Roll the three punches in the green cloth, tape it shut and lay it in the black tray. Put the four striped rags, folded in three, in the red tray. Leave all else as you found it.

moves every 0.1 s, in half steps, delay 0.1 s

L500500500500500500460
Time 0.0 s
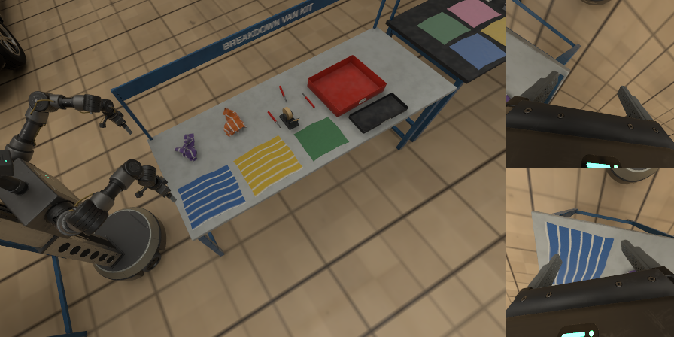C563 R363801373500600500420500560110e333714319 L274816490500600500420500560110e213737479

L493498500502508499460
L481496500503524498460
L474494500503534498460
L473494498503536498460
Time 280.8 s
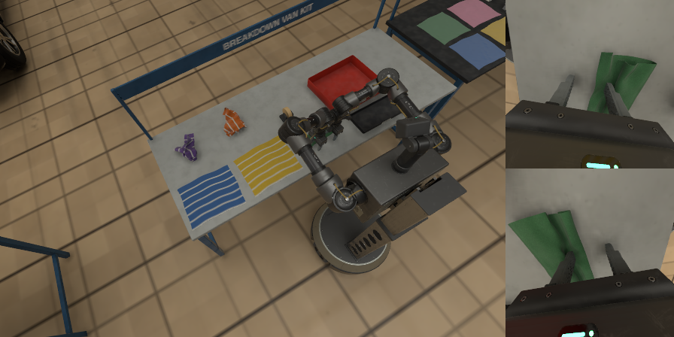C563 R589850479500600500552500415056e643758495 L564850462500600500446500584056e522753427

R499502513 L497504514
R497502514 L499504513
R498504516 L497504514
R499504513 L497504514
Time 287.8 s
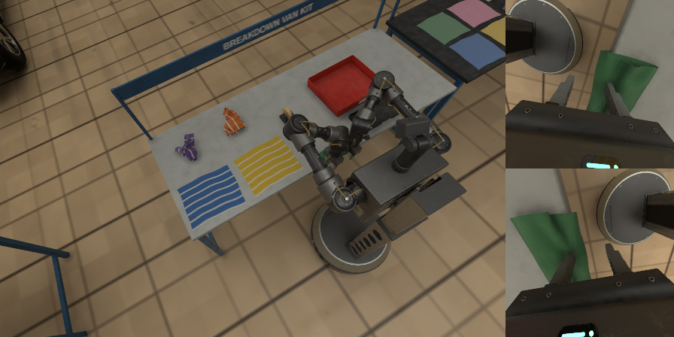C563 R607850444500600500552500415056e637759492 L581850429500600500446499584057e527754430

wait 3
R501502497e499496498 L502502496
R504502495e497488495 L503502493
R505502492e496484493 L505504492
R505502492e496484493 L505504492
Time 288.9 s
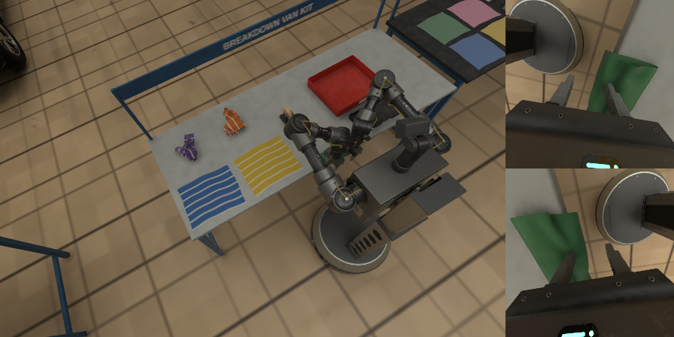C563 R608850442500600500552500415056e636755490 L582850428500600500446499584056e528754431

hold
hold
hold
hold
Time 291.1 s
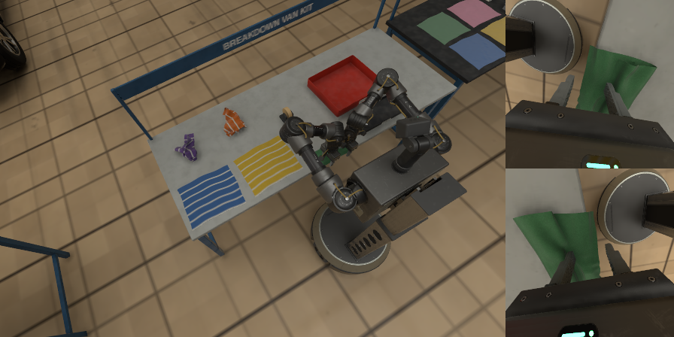C563 R604849450501600497552497415056e641756493 L578849436501600498446503584056e523755428

R490504518 L490504518
R490504518 L490504518
R490504518 L490504518
R490502518 L489504516
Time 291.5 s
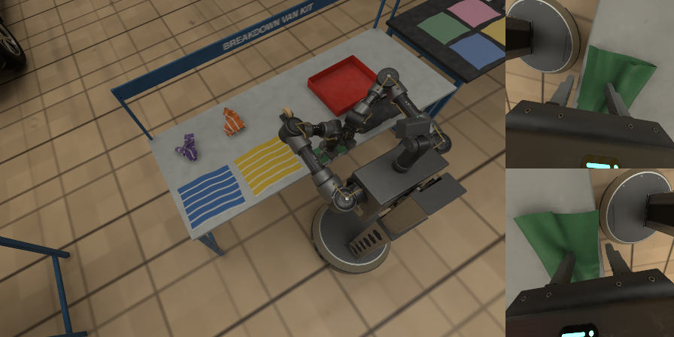C563 R602849454501600497552497415056e642756494 L576849439501600498446503584056e522755427

R490502518 L491504515
R490504518 L492504517
R492504517 L490504518
R492504517 L491504515
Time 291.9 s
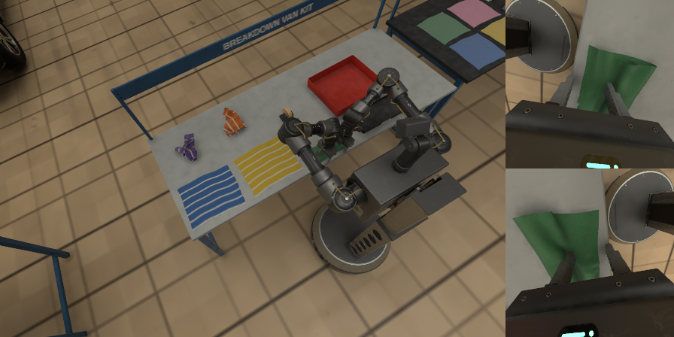C563 R600849457501600497552497415056e642756494 L575849442501600497447503584056e521755427

R493502514 L491504513
R497502509 L494504509
R499504506
hold
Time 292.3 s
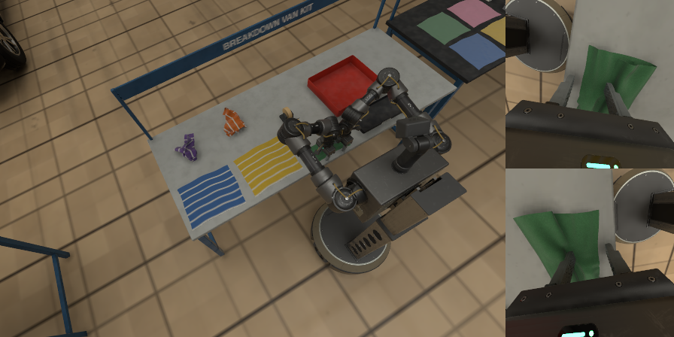C563 R599849459501600497553497415056e643756495 L573849444501600497446503584056e520755427

hold
R499502503499502498500 L498502501
R499498503500504500500 L500500500
R499496503501508502500 L500496500500502500500
R499494503503508501500 L500494500501504502500
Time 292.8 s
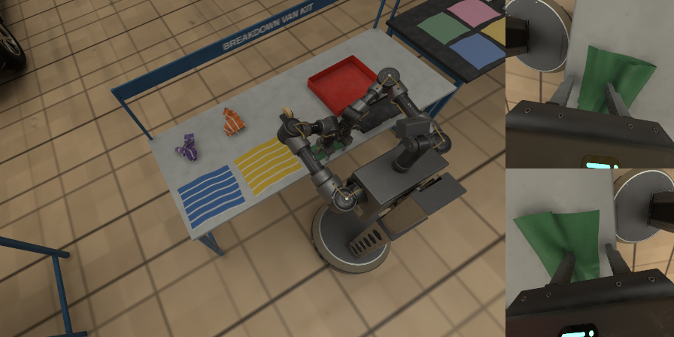C563 R599849459501600497551497414056e643756495 L573849444501600497446503584056e520755427

R500496500
L500498500
hold
R500500500
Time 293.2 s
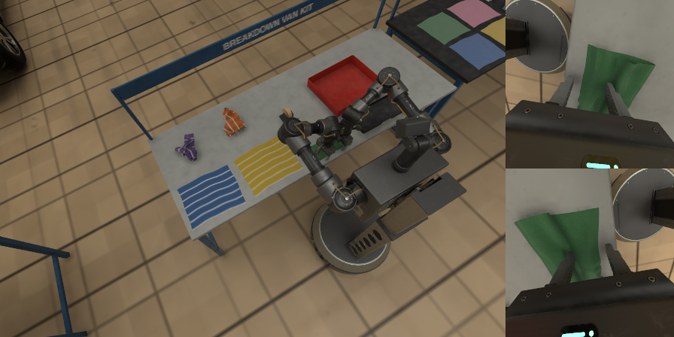C563 R599848459501600499548498413056e643756495 L573849444501600498448502585056e520755427

hold
R500498500500502500472 L500500500502500499472
R500496500501504502500 L500496500503502501500
R499496498504504502500 L500494500504502502500
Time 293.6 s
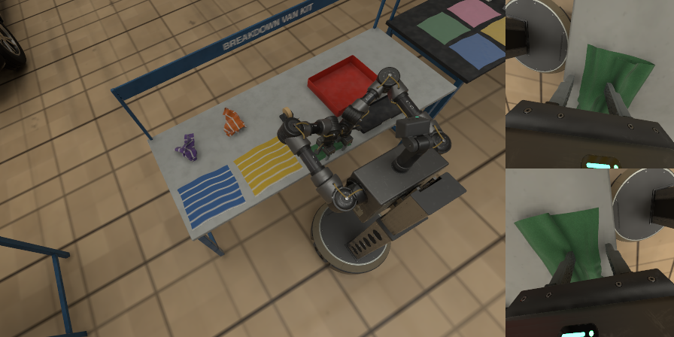C563 R599848460501600498548498412056e643756495 L573848444501600498448502585056e520755426

R500498500
R499498503 L499498503
R498500504 L498500504
L498502504
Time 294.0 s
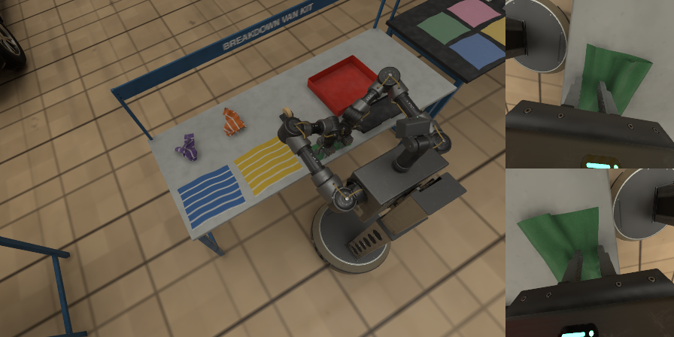C563 R599848460500600500546500411028e643755494 L573848445500600500449500586028e521754426

R498504501 L498506501
R500506500 L498506501
R500508500 L500506500
R500506500 L500506500
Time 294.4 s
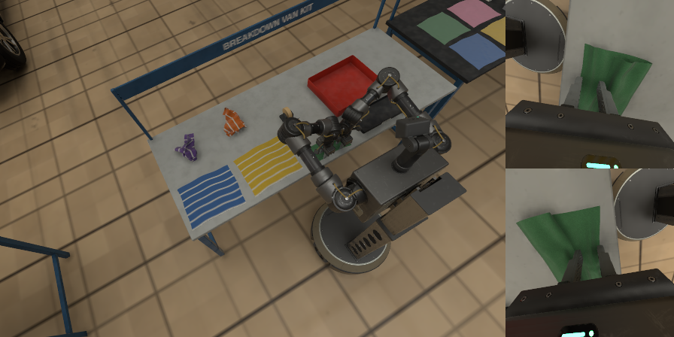C563 R599849460500600500546500411028e643756494 L572849445500600500449500586028e520754427

hold
hold
R500500500
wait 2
R500502500 L500502500
R500504500 L500504500
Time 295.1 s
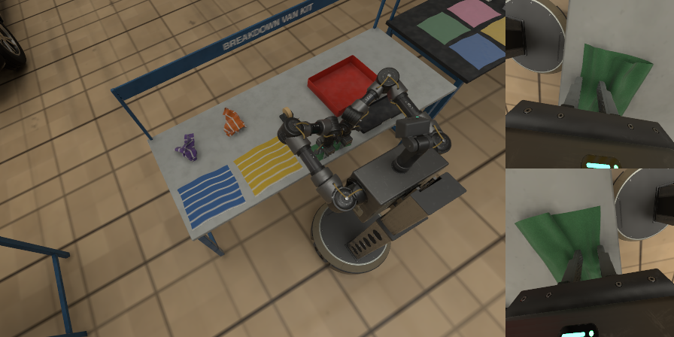C563 R598849460500600500546500411028e642756494 L572849445500600500449500586028e520755427

R500506500 L500506500
L500506500
R500506500
L500506500
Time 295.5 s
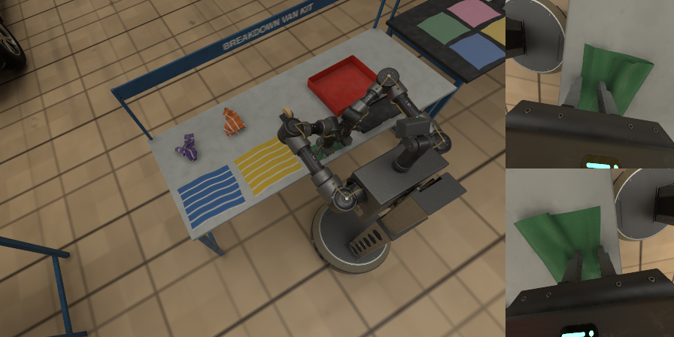C563 R598850460500600500546500411028e642757495 L573850445500600500449500586028e520755427

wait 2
R501506502500500500497 L500506500500500500497
R499504503 L498506501
R498504504 L498506504
R497504507500502500497 L494504506500500500497
R497506507 L494504506
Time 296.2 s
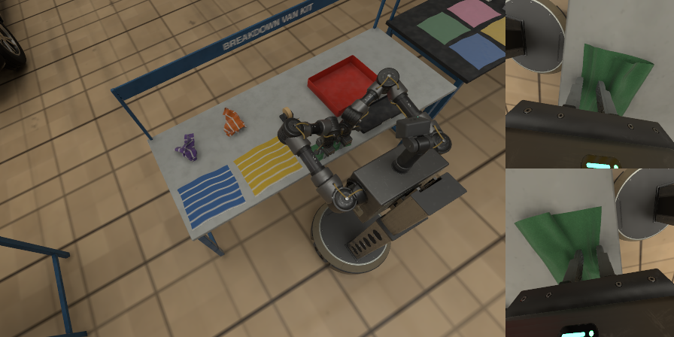C563 R598850460500600500546500411025e642757495 L573850445500600500449500586025e520756427

R497506507500500500497 L495506508500500500497
R497504507 L497506507
R497504507500500500497 L496506505500500500497
R497506507 L496506505
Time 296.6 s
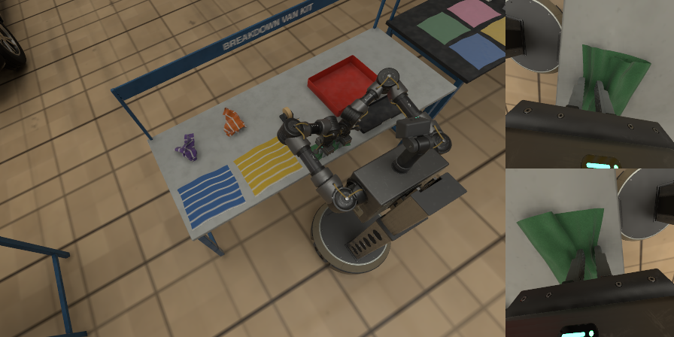C563 R598850461500600500546500411019e643757495 L572850446500600500449500586019e520756427

R497506507500500500497 L494504506500500500497
R497504507 L496506505
R498506504500500500497 L498506504500500500497
hold
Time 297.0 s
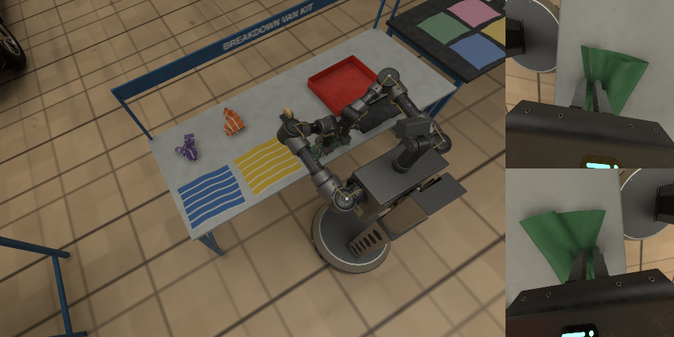C563 R597850462500600500546500411013e643757495 L571850447500600500449500586014e520756426

R499504503500500500497 L498506501500500500497
hold
R499506503500500500497 L498504501500500500497
hold
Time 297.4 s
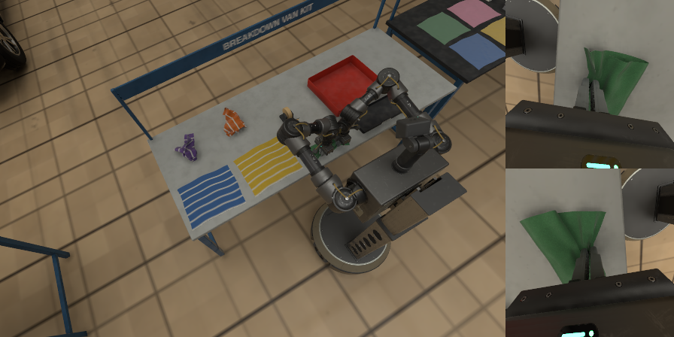C563 R597850462500600500546500411005e643757495 L571850447500600500449500586006e520756426

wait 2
R500502500 L498502501
R499498503500500500508 L499498503500502500508
R498492504 L498492504
R498486504e500476493 L498486504501500502500
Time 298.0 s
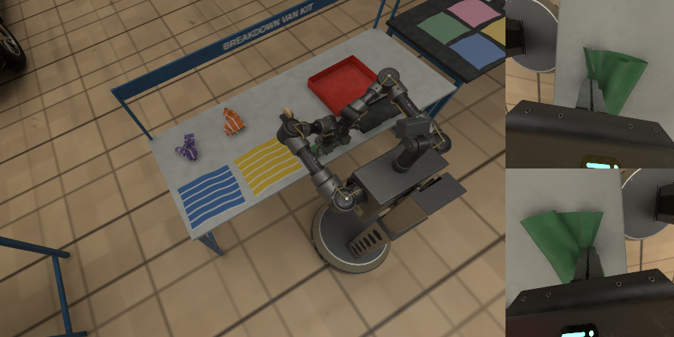C563 R597850463500600500546500411002e643757495 L571850448500600500449500586002e519756426

R498484504e498468489 L498484504
R498486504e498470489 L498486504
R497486507e501480494 L495486508
R495488508 L495488510
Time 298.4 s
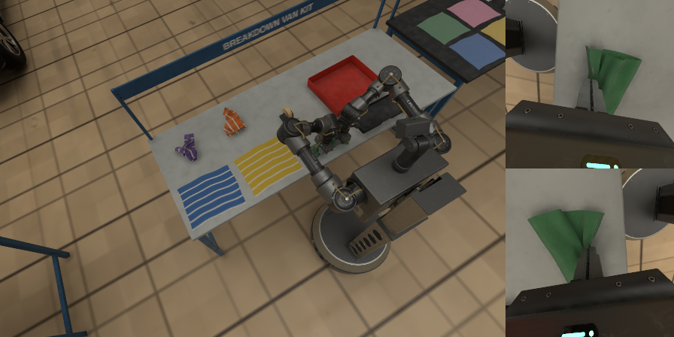C563 R596847463500600500546500411002e643752493 L570847448500600500449499586002e520753426

R495488510 L495488510
R493492512 L495490510
R493492512 L493492512
R491494513 L493494514
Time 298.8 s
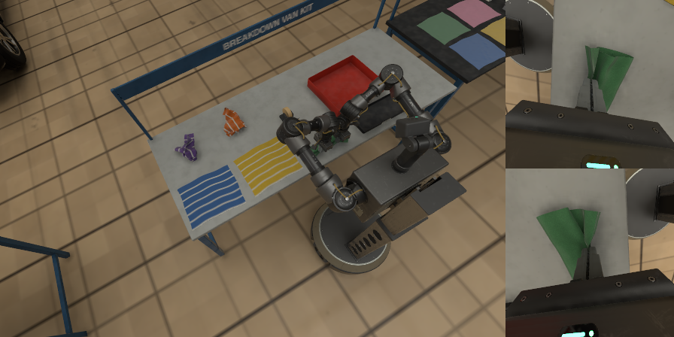C563 R595844466500600499546500411002e644750493 L569844450500600500449500586002e519752425

R493496514 L493496514
R493498514 L493498514
R493500514503500501500 L493500514
R493502514 L491502513
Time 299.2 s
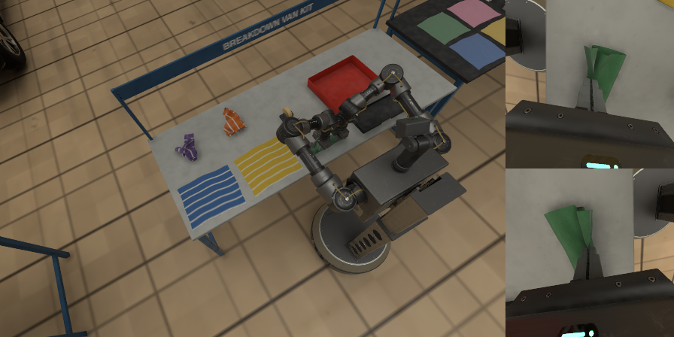C563 R594843468500600499546499411002e644749493 L568843453500600500449500586002e519751425

R491502513 L491502513
R491502513 L493502514
R494504513 L494504513
R494504513 L494504513
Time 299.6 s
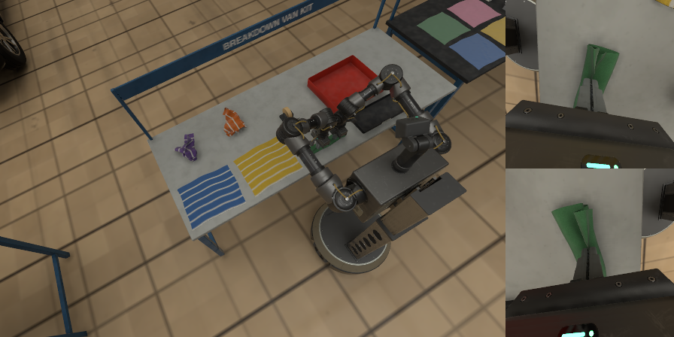C563 R592844471500600501546501411002e643750493 L566844456500600500449500586002e519752425

R495504510 L495504510
R495504508 L495504508
hold
hold
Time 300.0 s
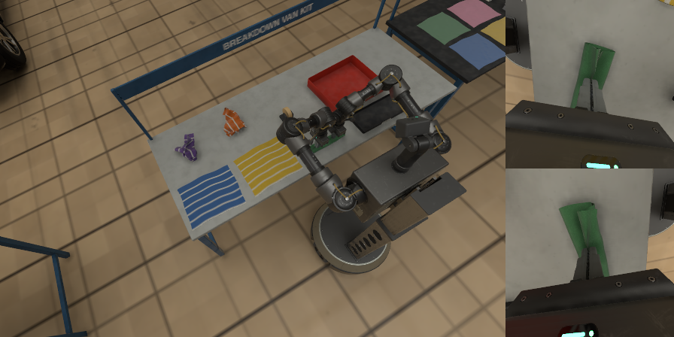C563 R591845473500600500546500411002e643750493 L565845459500600500449500586002e519753425

hold
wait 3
R498502501 L500502500
hold
R499502503497500499500 L499504503
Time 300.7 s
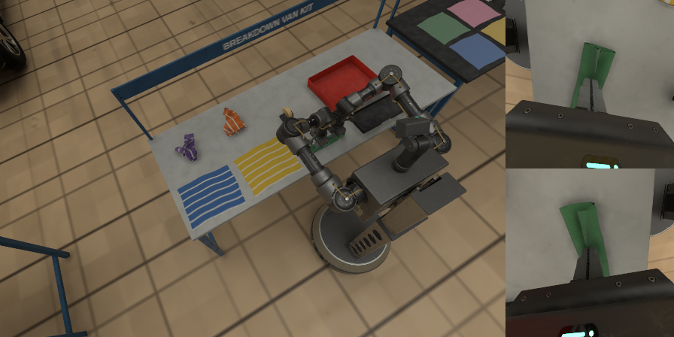C563 R591845474500600501546501411002e643751493 L565845459500600500449500586002e519753425

R499502503
R501502502500500500500
L500500500
hold
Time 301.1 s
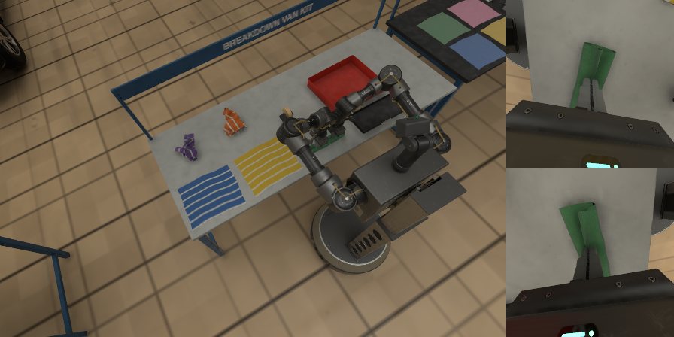C563 R591845474500600500546500411002e643751493 L565845459500600500449500586002e519753425

hold
hold
R498500501500500500524 L499500503499500498524
R498500504 L498500504
R495498508 L495500508
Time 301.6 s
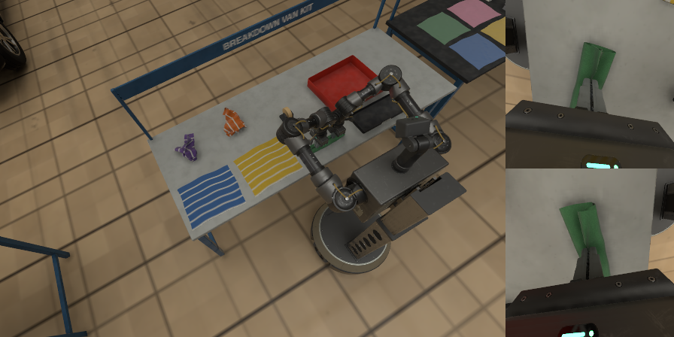C563 R591845474500600500546500411002e643751493 L565845459500600500449500586002e519753425

R494498509 L494498509
R494498509 L495498510
R497500509 L495498508
R497500507 L497500507
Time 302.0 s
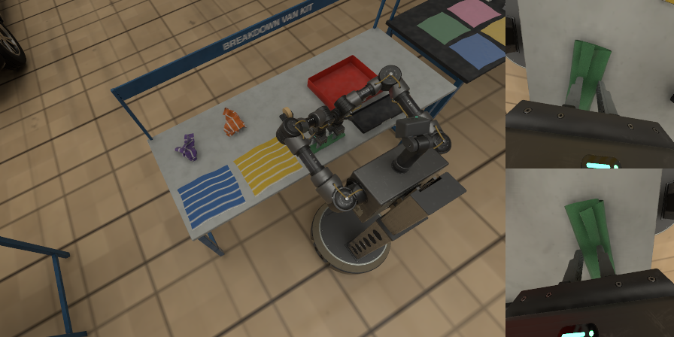C563 R589845476500600500546500411026e643751493 L564845461501600500449500586026e519753425

L499500503
hold
hold
hold
R500494500500500500506 L500494500501500502506
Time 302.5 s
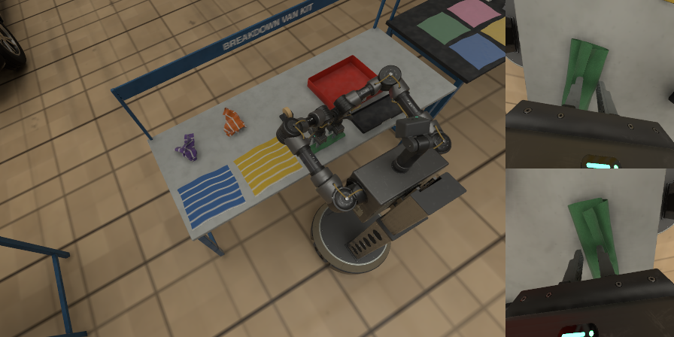C563 R589845477500600500546500411026e643751493 L563845462500600500449500586026e519753425

R500490500 L500490500
R502486499 L500486500
R502486499 L501486497
R502488496 L501488494
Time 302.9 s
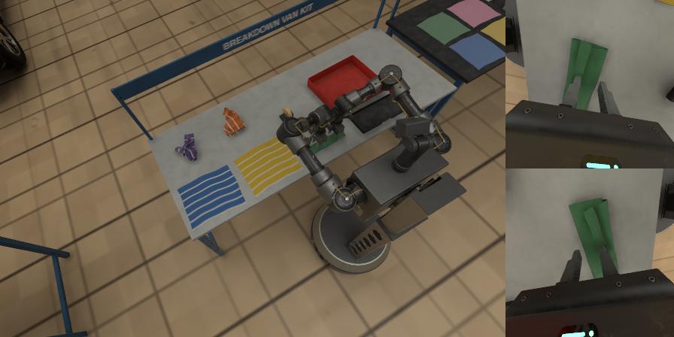C563 R589843477500600500546500411032e643750493 L563843462500600500449500586032e519752425

R503492493 L503492493
R509494487 L506494487
R510494482 L510494482
R511496481 L511496481
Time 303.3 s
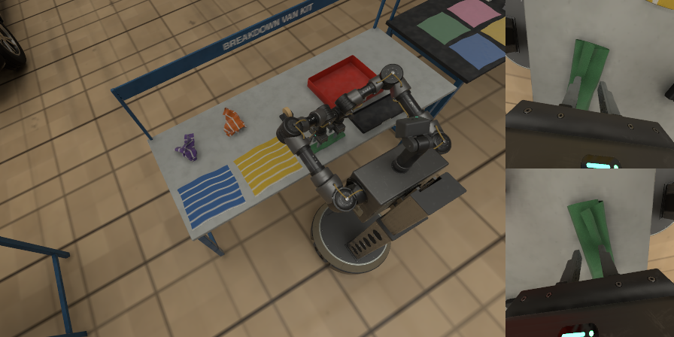C563 R590841475500600500546500411032e644749493 L564841460500600500449500586032e519751425

R510498482 L511498481
R509502485 L508502483
R507504486 L507504486e504494500
R505504490e499496498 L505506490e506496501
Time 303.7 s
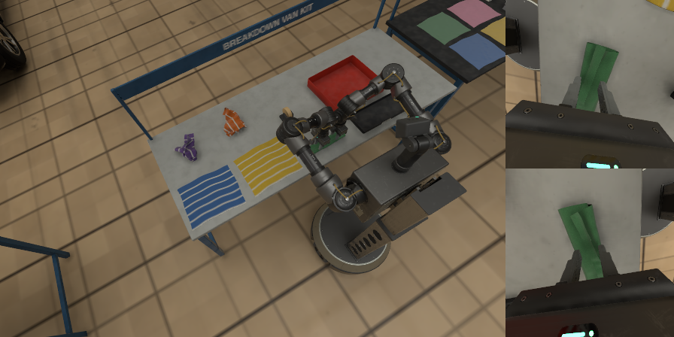C563 R592841471500600500546500411032e644748493 L566841456500600501449499586032e519750424

R505504492 L505504492
L504502495
R501502497
hold
